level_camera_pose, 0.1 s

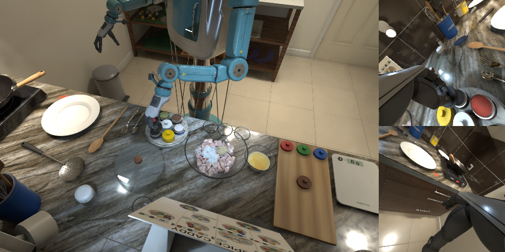R -483 693 1169, 0 100 0, -79 0 -62, 96, tips 15 -12 123, 21 106 124, 4 106 125. L -145 689 572, 0 100 0, 47 0 88, 7, tips 15 -36 124, 24 -57 125, 6 -57 125. Base. Camera 796, -1 78 63, 100 1 0
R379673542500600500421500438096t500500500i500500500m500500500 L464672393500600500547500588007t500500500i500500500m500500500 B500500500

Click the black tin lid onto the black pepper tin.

L461674394500600500549500587000t500484495i498507498m500508496
